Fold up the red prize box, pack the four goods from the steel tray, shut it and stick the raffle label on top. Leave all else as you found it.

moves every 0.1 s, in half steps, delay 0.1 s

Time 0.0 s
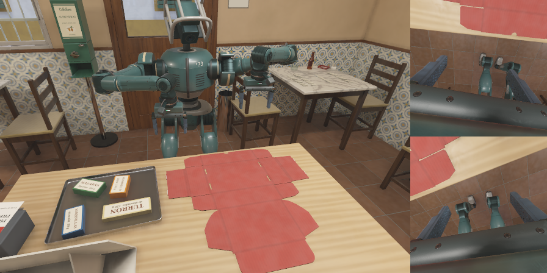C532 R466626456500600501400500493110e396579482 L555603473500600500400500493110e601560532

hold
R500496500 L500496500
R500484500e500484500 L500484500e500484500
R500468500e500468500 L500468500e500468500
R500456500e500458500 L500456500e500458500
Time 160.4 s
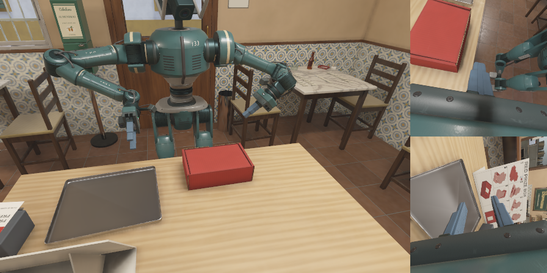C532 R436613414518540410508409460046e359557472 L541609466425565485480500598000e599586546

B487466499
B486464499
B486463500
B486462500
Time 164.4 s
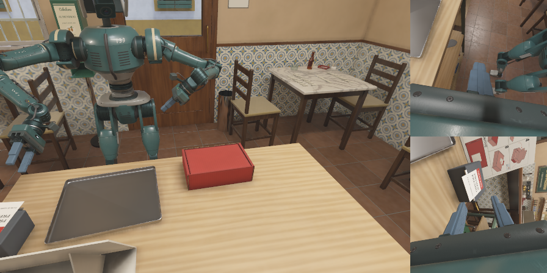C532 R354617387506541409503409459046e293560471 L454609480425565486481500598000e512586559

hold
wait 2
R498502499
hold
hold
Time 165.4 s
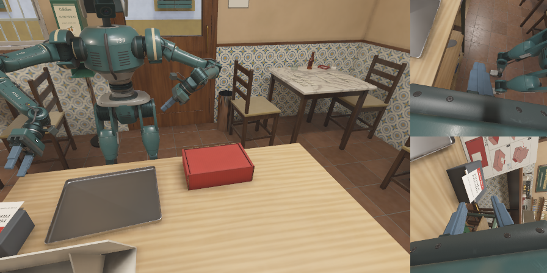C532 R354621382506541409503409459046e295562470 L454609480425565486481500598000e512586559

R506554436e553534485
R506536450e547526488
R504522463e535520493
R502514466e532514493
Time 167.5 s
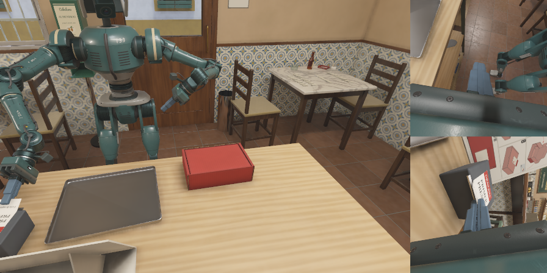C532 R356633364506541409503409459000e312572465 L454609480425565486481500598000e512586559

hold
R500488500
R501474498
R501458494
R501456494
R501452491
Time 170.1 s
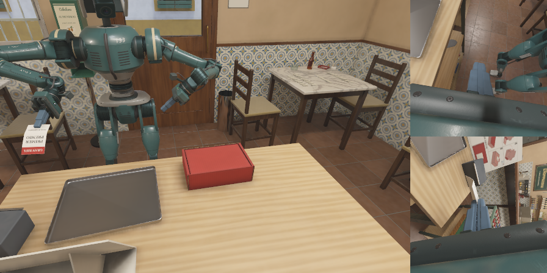C532 R351604427506541409503409459000e278553481 L454609480425565486481500598000e512586559

hold
R503500499
hold
hold
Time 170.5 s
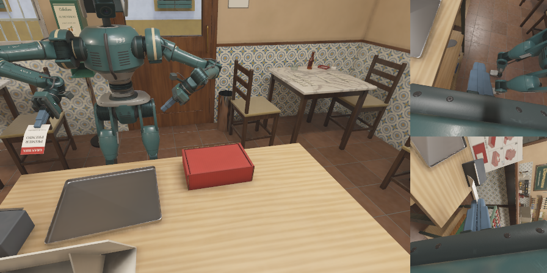C532 R351604427506541409503409459000e278553481 L454609480425565486481500598000e512586559

hold
B500501500
B501503500
B502506500
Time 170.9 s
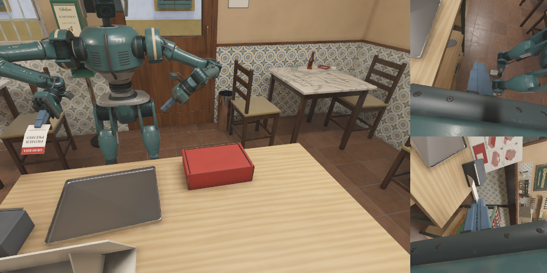C532 R352604427506541409503409459000e278553481 L454609480425565486481500598000e513586560

B503510500
B504513500
R502500501 B506516500
B507519501
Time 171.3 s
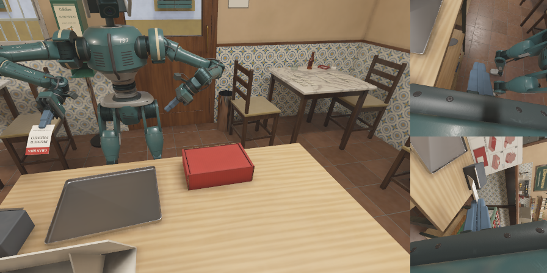C532 R356604426506541409503409459000e282553480 L459609479425565486481500598000e517586559

B507521501
B507524500
B509527500
B510529501
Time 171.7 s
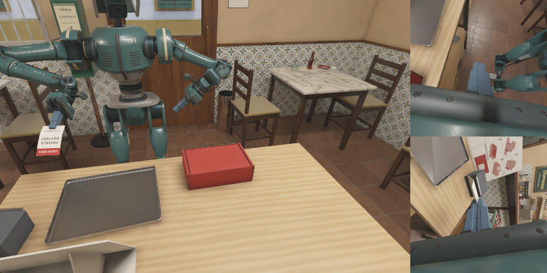C532 R367604425506541409503409459000e292554479 L469609478425565486481500598000e526586558

B510531501
B511533500
B511534500
B512536501
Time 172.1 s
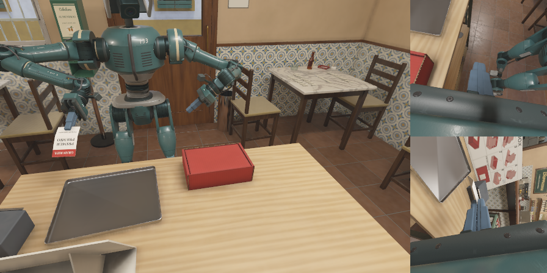C532 R382604423506541409503409459000e307554477 L484609476425565486481500598000e541586556

B512537501
B513538501
B513538501
B513539500
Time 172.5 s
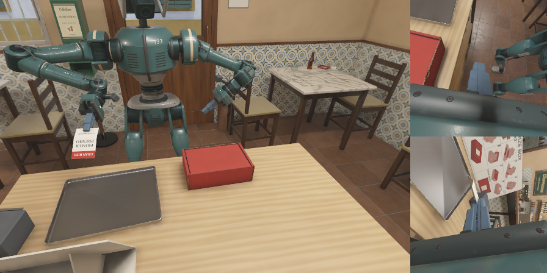C532 R400604421507541409503409459000e324554474 L502609474425565485480500598000e558586555

B512539500
B512538501
B513537501
B513537501
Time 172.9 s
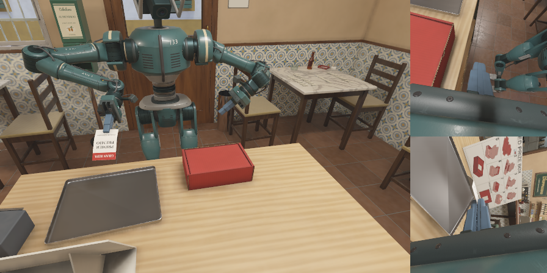C532 R418604419507541409503409459000e342554472 L520609472425565485480500598000e575586553

B512537500
B511535500
B511533501
B510531501
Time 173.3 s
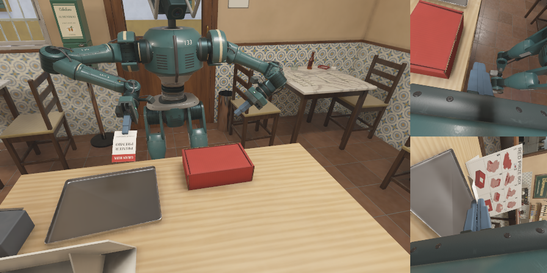C532 R434604417507541409503409459000e359554470 L536609470425565485480500598000e592586551

B510529500
B509527500
B508524501
B507522501
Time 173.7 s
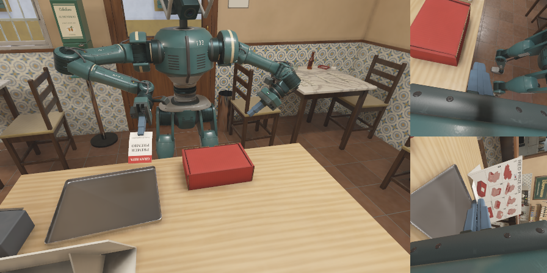C532 R448604415507541409503409459000e373554468 L550609469425565485480500598000e606586549

B506519500
B505516500
B505513500
B504510500
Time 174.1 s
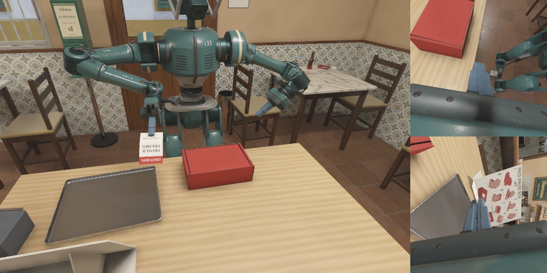C532 R456604414507541409503409459000e382554467 L558609468425565485480500598000e615586549

B502507500
hold
hold
hold
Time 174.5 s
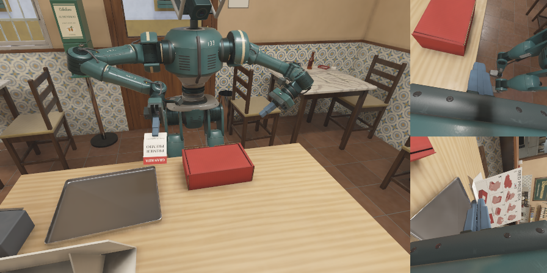C532 R459604414507541409503409459000e385554467 L561609468425565485480500598000e618586548

hold
hold
R540506515500498500500 L491506469501500494500
R580512527500494500500 L477510437504500489500
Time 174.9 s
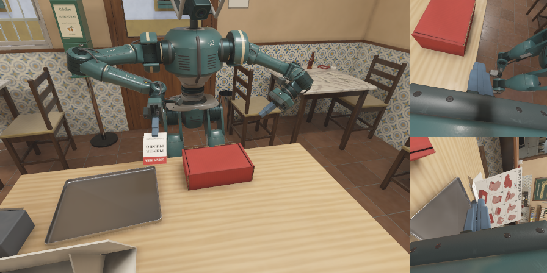C532 R460604414507541409503409459000e385554467 L560609467426565485480500598000e618586548

R596516530500494500500e592514443 L473512424505500487500
R595516531500494500500e598510449 L474512426505500484500
R594514533500492500500 L473510428505500484500
R593514532500492500500 L473510428504500486500
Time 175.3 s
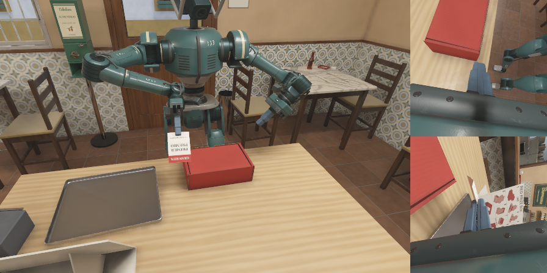C532 R481607421512541409505409460000e404556455 L555612451433573488480498598000e612593529

R593514532500494500500 L473512428504500486500
R594514533500494500500e599520482 L474512426505500484500
R594514533500492500500e597516490 L476512427505500484500
R589512530500492500500 L477510433504500486500
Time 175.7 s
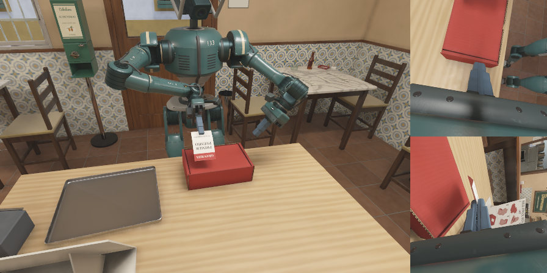C532 R501611429516541410507409460000e425561450 L549614434442581491480496598000e603593510

R554508518 L485506459
L494502487499498497500
L500500500
hold
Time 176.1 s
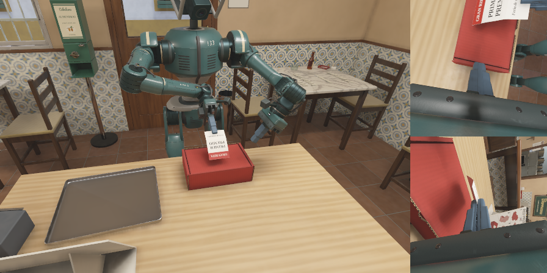C532 R511612432518541411508409460000e437564450 L546615427446584492480496598000e596590501

hold
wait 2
R498500499
hold
hold
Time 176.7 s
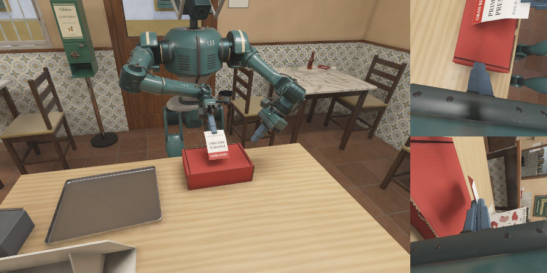C532 R511612432519541411508409460000e437564450 L546615427446584492480496598000e596591501

hold
R499514497
R500530496
R501536498
R502534501 L495502497
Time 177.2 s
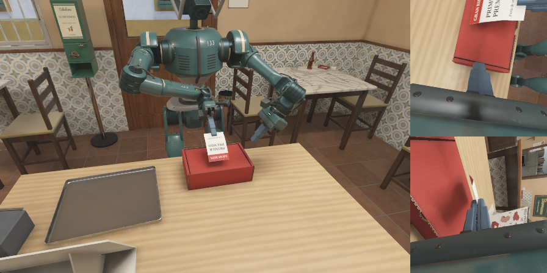C532 R510615431518541411508409460000e437566450 L546615427446584492480496598000e596591501

R499532506 L464510483
R498530511 L428518469
R496528511e508514502 L410520460
R496528511e508512502 L411522461
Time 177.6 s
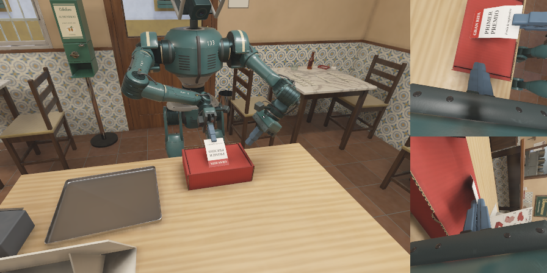C532 R511622433519541411508409460000e438571450 L538617424446584492480496598000e591591497

R498528511 L422526467
R498526511 L435530473
R499522509 L453532481
R499520506 L470534491
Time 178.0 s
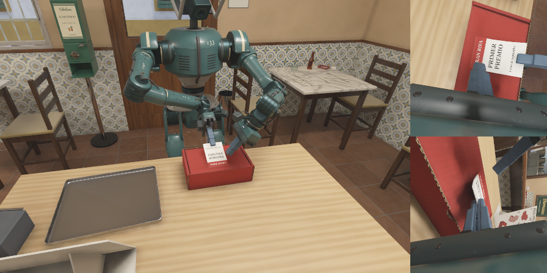C532 R510628435519541411508409460000e439574451 L521623416446584492480496598000e579592489

L481532496
L488528497
R500500500 L493524500
L497518501
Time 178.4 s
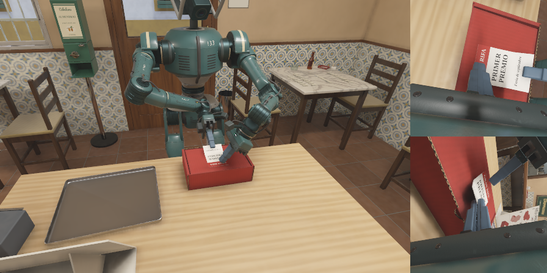C532 R510631436519541411508409460000e440576452 L516630415446584492480496598000e574595488

L500508500
hold
hold
R500494500500500500514
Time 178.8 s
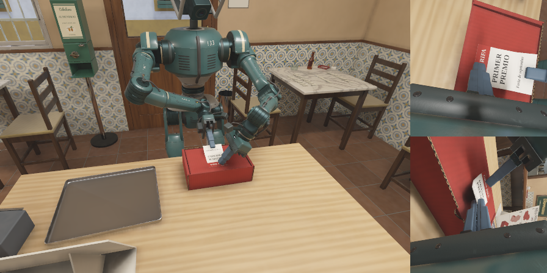C532 R510631436519541411508409460000e440576452 L516631415445583492480497598000e574595488

R500488504
R495488520
R492494537
R490500548e514510504
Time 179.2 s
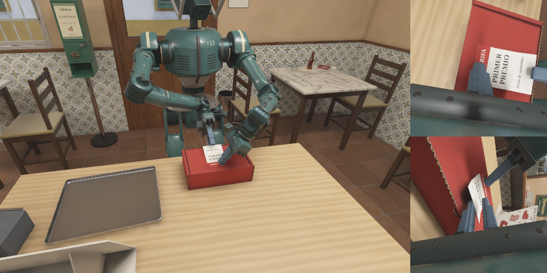C532 R509629438519541411508409460014e440576452 L516631415445583492480497598000e574595488

R488504551e518514506
R489514554e518524509
R491528546e519532511
R497546521e512534512
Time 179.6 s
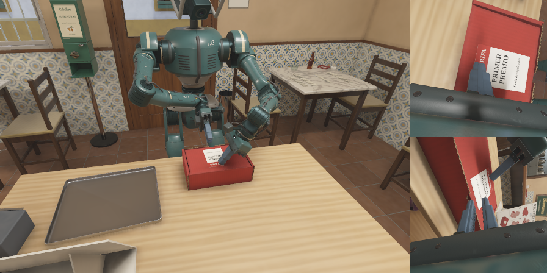C532 R507630449519541411508409460014e443579453 L516631415445583491480497598000e574595488

R501554494e504526509
R502542480
R503524479
R503512479
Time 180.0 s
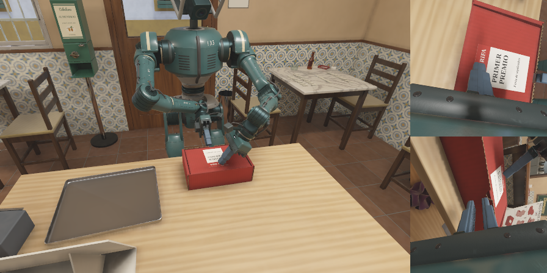C532 R507640450519540410508409460014e445585455 L516631415445583492480497598000e574595488

R504506481 L501508503
R503502488 L498508515
L494508529
L491508539
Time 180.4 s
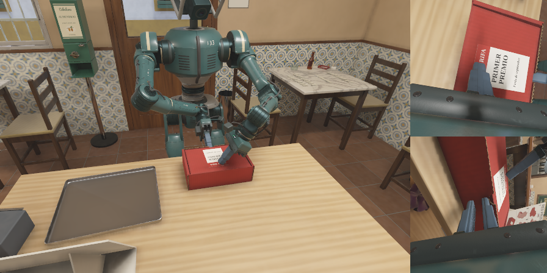C532 R507641447519541411508409460014e444585455 L515631415446583491479497598000e575596489

L490508543
L491508542
L491508542
L489508542e521510520
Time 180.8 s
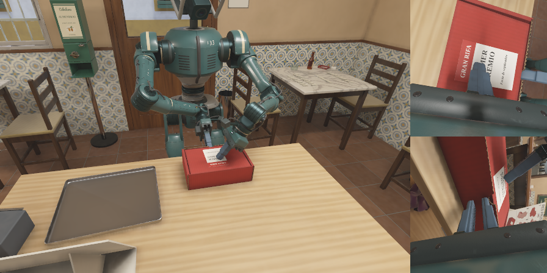C532 R507641447519541411508409460014e444585455 L514631423446583490479498598000e579599493

L491508542
L491508542
L490508540
L490508540
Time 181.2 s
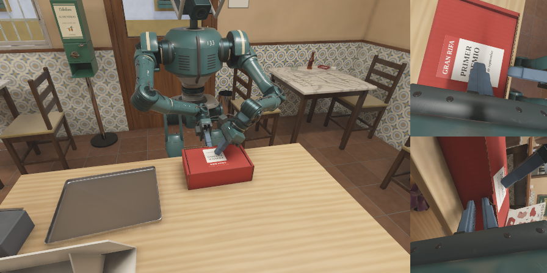C532 R507641447519541411508409460014e444585455 L512632431446583490479498598000e583601497

L491508539
L494506526
hold
hold
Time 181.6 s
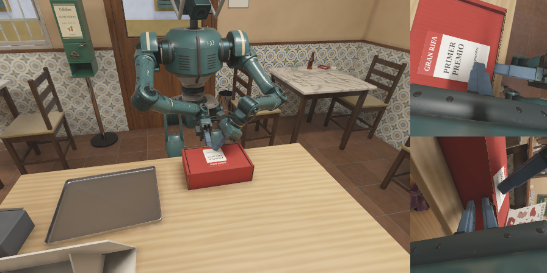C532 R507641447519541411508409460014e444585455 L511632438446583490479498598000e585603501

hold
R497492512 L499488502
R494484526500500500540 L501468503
R485480533504498500540 L503454499
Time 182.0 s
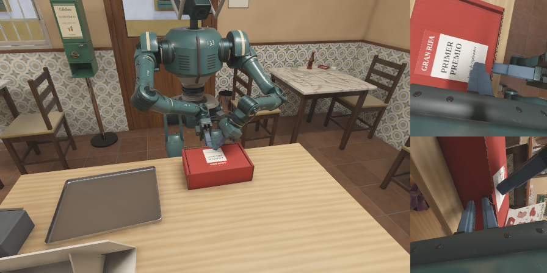C532 R507641448518541410508409460014e444585455 L511631438446584492479496598000e585603501

R476476525511500502540 L506456501500500500540
R461472507520500505540e455466485 L519460507499500502540
R449470493528500507540e428448480 L538464514498500503540
R440468487533500508540e412442487 L555472521499500506540
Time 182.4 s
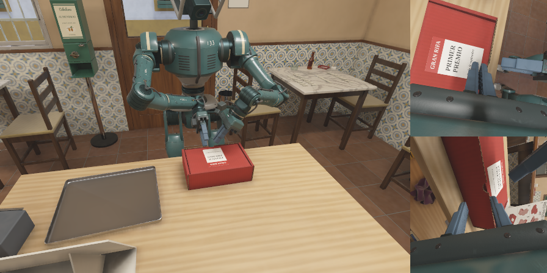C532 R502635452518549414510413453046e439582453 L513622439445583491479497598008e588600500

R438468486535500507540 L566480526498500508540
R439468485535500507540 L571482529498500508540
R441468486535502507537 L571482529498500508540
R441468486533502508500 L570482528498500508540
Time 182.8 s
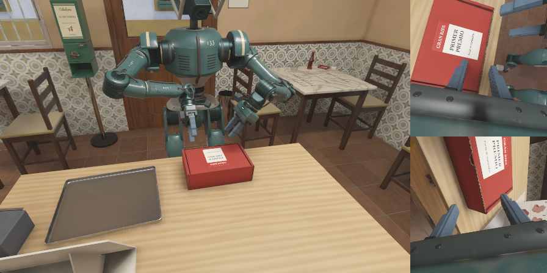C532 R488628449515570430515428432082e417569452 L527617444441580489479498598044e598598509

R439468485533500508500 L570484528498500508540
R439468485535500507500 L570484528498500508540
R439468485535500507500 L571482529498500508539
R441470486534500506500 L570482528498500508500
